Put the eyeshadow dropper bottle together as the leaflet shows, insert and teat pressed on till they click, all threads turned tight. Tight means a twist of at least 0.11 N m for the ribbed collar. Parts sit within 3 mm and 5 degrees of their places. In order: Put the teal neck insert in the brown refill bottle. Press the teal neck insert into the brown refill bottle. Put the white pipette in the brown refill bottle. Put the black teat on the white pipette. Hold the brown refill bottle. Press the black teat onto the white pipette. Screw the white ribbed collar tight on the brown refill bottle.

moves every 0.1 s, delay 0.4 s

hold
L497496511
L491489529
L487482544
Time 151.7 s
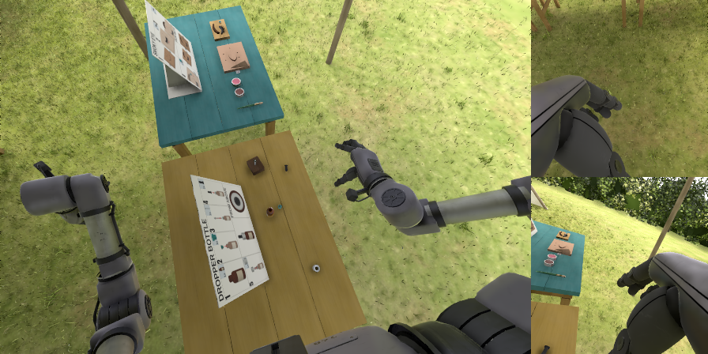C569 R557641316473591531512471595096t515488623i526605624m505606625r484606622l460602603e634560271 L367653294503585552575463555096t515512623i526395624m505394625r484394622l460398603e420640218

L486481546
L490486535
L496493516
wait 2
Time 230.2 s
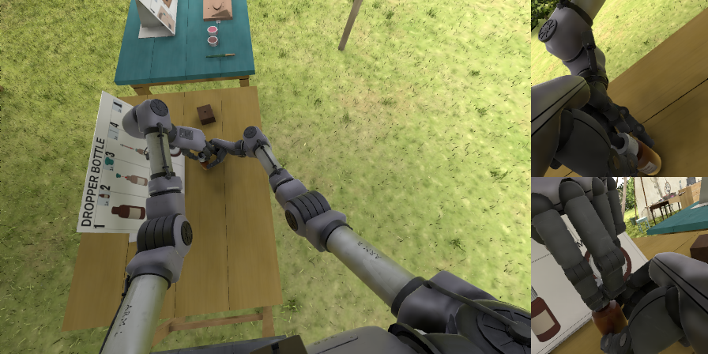C568 R444676336428549451438486577025t515524625i522565625m505563625r488543556l472540551e527625275 L443664334499600500406499465025t516473624i522433625m505433625r489460559l473462553e448624255

L500500500500491500500
hold
Lt500498499
Lt499501500i500501500m500502500r500500506l500501505
L501501500500501500500t499497500
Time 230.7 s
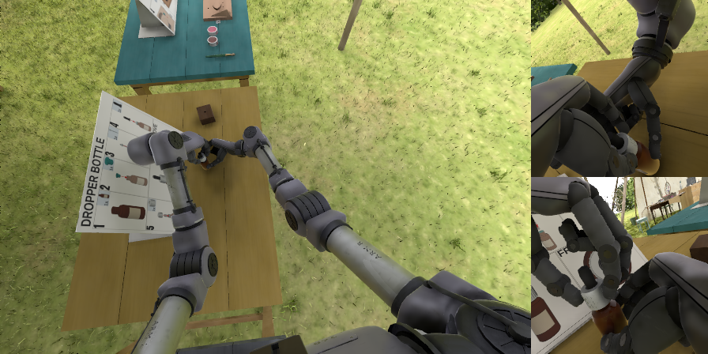C569 R444676336428549451438486577025t515524625i522565625m505563625r488543556l472540551e526624275 L444664334500600500447500415022t516472624i522435625m505434625r489460560l473462554e459635244

Lt500494499i500503499m500503499r500500502l500500501
L501501500500499500500r500500497l500500497
L500500500500507500500t500493499m500503499r500500497l500500497
L500501499500529500500t500492498i500503500r500500497l500500498
L499501499500548500500t500491498m500504499r500500497l500500498
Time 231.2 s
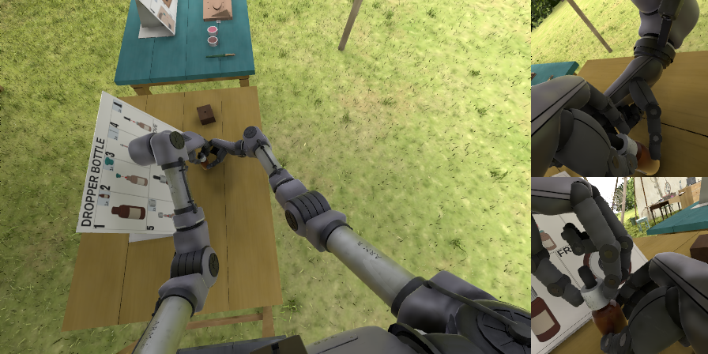C568 R444676336428549451438486577025t515524625i522565625m505563625r488543556l472540551e526625275 L444664334500600500447500415021t515472624i522436625m505435625r489460565l473462558e459635244

L499500500500556500500t500490497i500504499
L500500499500555499500t500489497i500505498m500505498r500499497l500499498
L500500499500547499500l500499498
L500500500500540499500r500499498
L500500500499534499500t500492498i500503499m500504499
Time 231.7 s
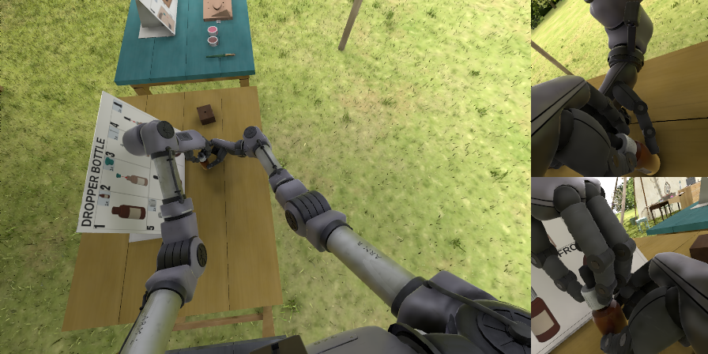C569 R444676336428549451438486577025t515524625i522565625m505563625r488543556l472540551e527625275 L444664334499600500410499457019t516471624i522437625m505436625r489460559l473462554e449626253

L501500500499522500500t500498500i500501500m500501500r500500501l500500501
L501500499500506500500t500501500i500499500m500499500
Rt502531490m500492498 L501501499500487500500
L501501499500473500500t499501500i500499500m500499500
L501500498500466500500i500499500m500499500
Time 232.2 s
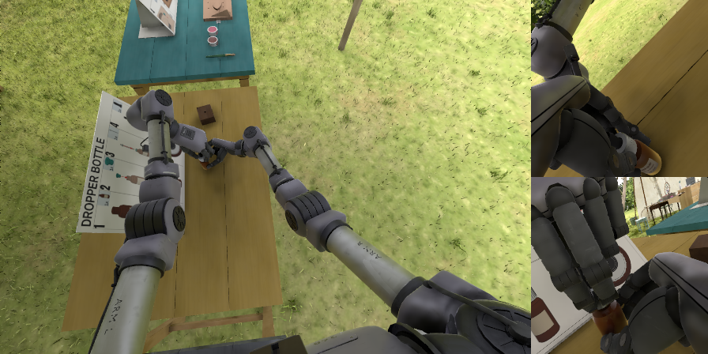C568 R444676336428549451438486577025t515524625i522565625m505563625r488543556l472540551e527625275 L443664334500600499402500521020t516471624i522436625m505435625r488459557l473461552e445604269

L502501498500457500500t499503500i500497500m500497500
L501501499500448500500t499500500i500499500m500501500r500501507l500501506
L502502499500443500500t500497500m500501500r500501508
L502501500501443500500t501491499i500503500m500504500r500501505l500500504
L501500500501461500500t501487497i500505499m500504498r500499498l500499498
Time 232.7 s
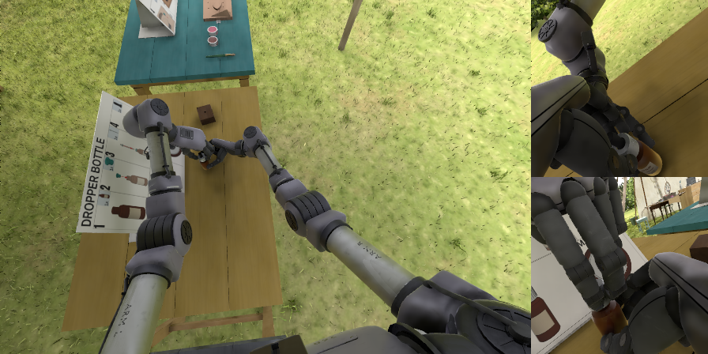C568 R444676336428549451438486577025t515524625i522565625m505563626r488543556l472540551e527625275 L444664334499600500403499474025t515474624i522434625m505434625r488459558l473461553e447622257

Lt501487496i500505499m500505498r500500497
L499501500500514500500t501487497i500505499m500506498r500500497
L500501500500540500500t502489497m500507498r500500497l500500498
L499500499500554500500l500500498
L499500499500558500500m500506498r500499497l500500498
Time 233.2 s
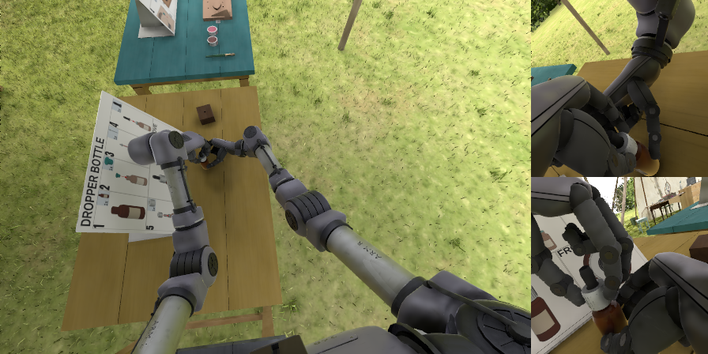C569 R444676336428549451438486577025t515524625i522565625m505563626r488543556l472540551e526624275 L444664334500600500447500415019t514470624i522435625m505435625r489459563l473462556e459635244

L500500499499551499500t501488497m500505498r500499497l500499498
L500500500499542499500
L500500500500537499500t500489497m500504498r500499498l500499498
L500500499500528500500t500495499i500502500m500502500r500500499l500500499
L501500499500514500500t500501500i500501500m500501500r500500501l500501501
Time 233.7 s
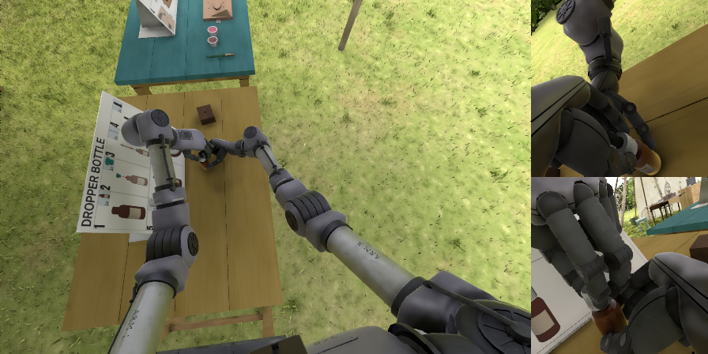C568 R444676336428549451438486577025t515524625i522565625m505563626r488543556l472540551e527625275 L444664334499600500401499483019t515471624i522436625m505436625r488459558l473461554e446620259

L501500499500496500500i500499500m500499500
L501500499500479500500
L501501498500469500500t500500499i500498500m500498500
L501501498500463500500t500501500i500498500m500498500
L501501500500454500500t500503500i500497500m500497500
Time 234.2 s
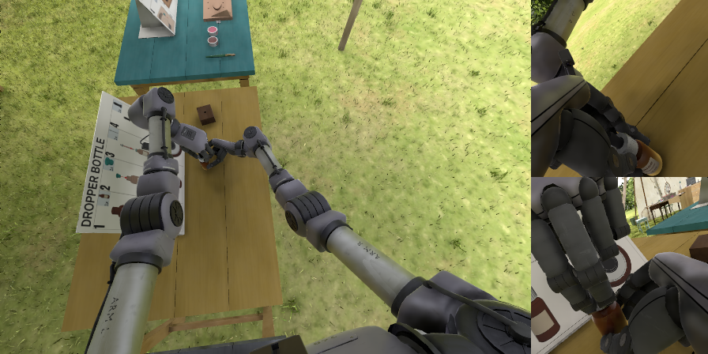C568 R444676336428549451438486577025t515524625i522565625m505563626r488543556l472540551e527625275 L443664334500600500401500515022t516473624i522435625m505435625r488458558l473461553e445605268

L501501499500446500500t500500501i500502500m500502500r500502508l500501506
L502501499500443500500t500496500i500502500m500502500
L501501500500448500500t501490498i500504499m500504499r500501504l500500503
L501500500500469500500t501486496i500505499m500506498r500500497l500500498
L500500500500495500500r500500497
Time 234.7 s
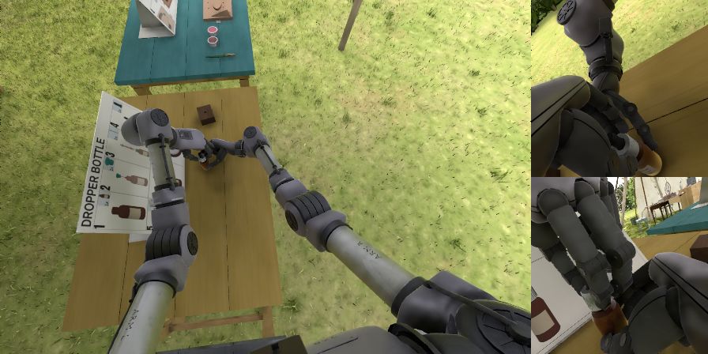C568 R444676336428549451438486577025t515524625i522565625m505563626r488543556l472540551e527625275 L444664334500600500414499449027t515475624i522433625m505433625r488459560l473462555e450628251

L499501500500526501500i500505499m500506498r500500497l500500498
L499501500500547501500m500506498r500500497l500500498
L499500500500557500500l500500498
L499500499500556499500t501489497r500499497l500500498
L499500499500547499500
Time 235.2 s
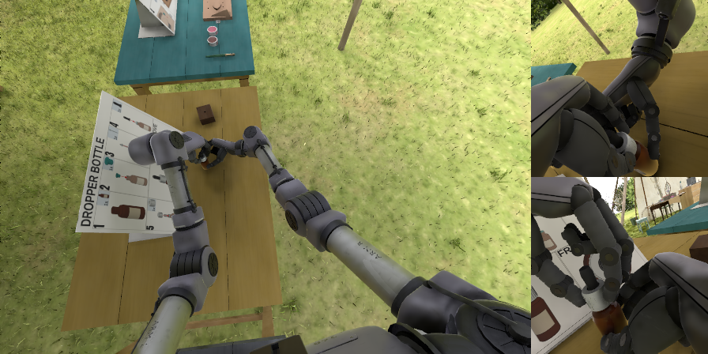C569 R444676336428549451438486577025t515524625i522565625m505563626r488543556l472540551e526625275 L444664334500600499436499424019t515470624i522436625m505436625r489460562l473462556e456633246

L500500499500539499500r500499498l500499498
L501500500499534499500t500491498i500503499m500504499
L501499500499522500500t500497500i500501500m500501500r500500501l500500499
L501499499t500501500i500499500m500499500l500501501
L501501499500490500500
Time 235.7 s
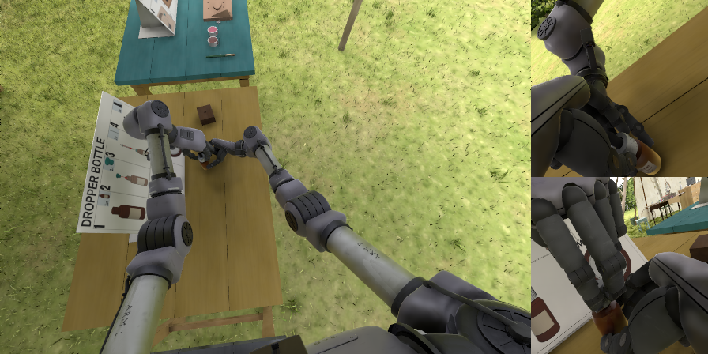C568 R444676336428549451438486577025t515524625i522565625m505563626r488543556l472540551e527625275 L443664334500600500400500503019t516471624i522437625m505436625r488459558l473462553e445613263

L500501499500475500500i500499500
L500501498500468500500t500500499i500499500m500499500
L501501498500461500500t500502500i500497500m500497500
L501501500500451500500t500502500
L502501499500445500500t500501500i500499500m500499500r500501508l500500506
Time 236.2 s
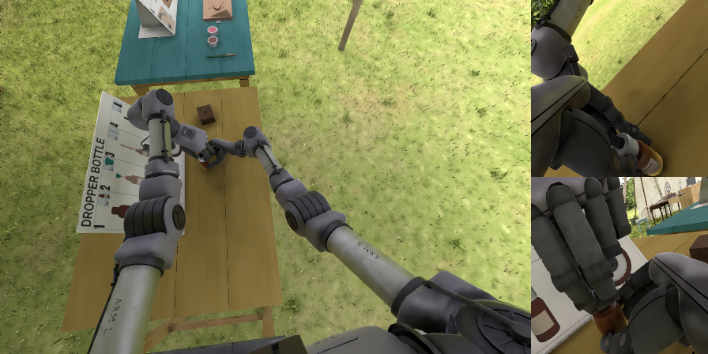C568 R444676336428549451438486577025t515524625i522565625m505563626r488543556l472540551e527625275 L443664334500600500400500506022t516473624i522435625m505436625r488459558l473462554e445611265

L502501499500442500500t500495500i500502500m500503500r500501507l500500505
L501500500501455500500t500490498i500505499m500506499r500500502l500499502
L500500500501476500500t501487497i500506499m500506498r500500497l500500497
Rm500491496 L500500500500505501500r500500497
L499501500500533501500m500505498r500500497l500500498
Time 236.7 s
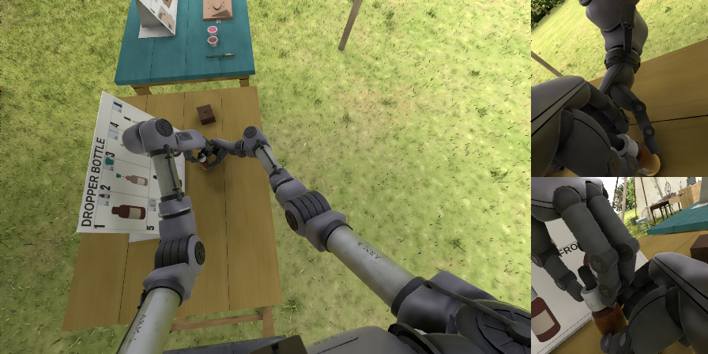C569 R444676336428549451438486577025t515524625i522565625m505563626r488543556l472540551e527624275 L444664334500600499431499427025t515474624i522433625m505434625r489460564l473463558e455633247

L499501500500551500500r500500497l500500498
L499500499500558499500i500504499l500499498
L500500499500553499500t500490498r500499497l500499498
L500500499500544499500l500499498
L500500500499539500500
